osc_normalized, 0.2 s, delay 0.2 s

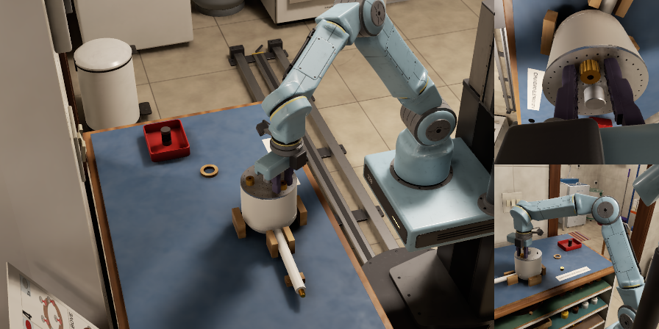R 513 246 1035, 0 0 -100, 87 50 0, 26. Camera 911 1550 2172, -18 -76 -62, -97 26 -3

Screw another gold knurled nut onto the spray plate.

[0.017, 0.000, 0.001, -0.001, -0.001, 0.283, 1.00]
